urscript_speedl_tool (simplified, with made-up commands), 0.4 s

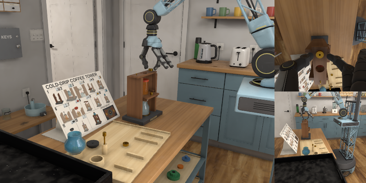R 85 254 1444, 0 100 -2, 79 -1 -62, 42, tips 0 -34 176, 30 123 159, 0 32 178, -30 125 157. Camera 1358, 0 28 96, 100 -1 0

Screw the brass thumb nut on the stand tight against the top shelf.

speedl(in_tool([0.004, -0.002, 0.000, 0.00, 0.00, 0.01]), a=5)
rq_move(201)
set_thumb([0.000, 0.013, 0.000])
set_index([0.000, -0.002, 0.002])
set_middle([0.000, -0.014, 0.000])
set_ring([0.000, 0.000, 0.000])
